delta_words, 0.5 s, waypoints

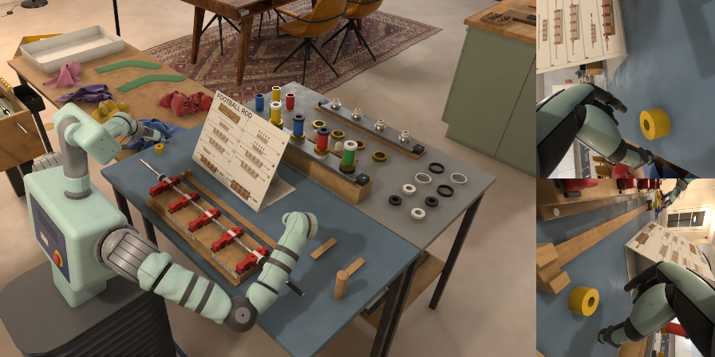R 99 1028 999, 44 79 42, -69 -1 73, 42, tips 12 2 104, 12 76 106, 5 37 63. L -453 1051 1511, 2 79 61, -100 0 3, 42, tips 13 -2 104, 13 -76 105, 5 -37 62. Base. Camera 1089, 0 64 77, 100 0 0

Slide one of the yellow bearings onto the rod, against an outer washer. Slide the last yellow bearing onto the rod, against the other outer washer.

R right 1 down 22 tipright 1 open 1t500500500i500500500m500500500 L right 0 close 1t500500500i500500500m500500500 B500500500
